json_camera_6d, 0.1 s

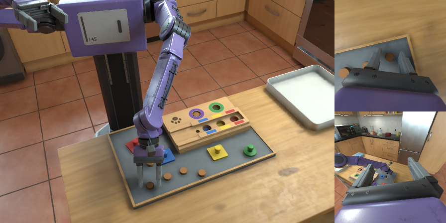R -356 -273 944, 74 53 -41, -64 39 -66, 94. L -58 234 1027, 2 99 14, -100 1 5, 48. Camera 901, -4 -74 -67
{"right": {"position": [-0.356, -0.273, 0.944], "rotation": [0.193, -0.750, -0.633, -0.641, 0.391, -0.660], "gripper": 0.094}, "left": {"position": [-0.058, 0.234, 1.027], "rotation": [-0.049, 0.140, -0.989, -0.999, 0.009, 0.050], "gripper": 0.048}}

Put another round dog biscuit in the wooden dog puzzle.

{"right": {"position": [-0.356, -0.273, 0.944], "rotation": [0.194, -0.750, -0.632, -0.642, 0.390, -0.660], "gripper": 0.094}, "left": {"position": [-0.057, 0.236, 1.029], "rotation": [-0.048, 0.139, -0.989, -0.999, 0.009, 0.050], "gripper": 0.048}}
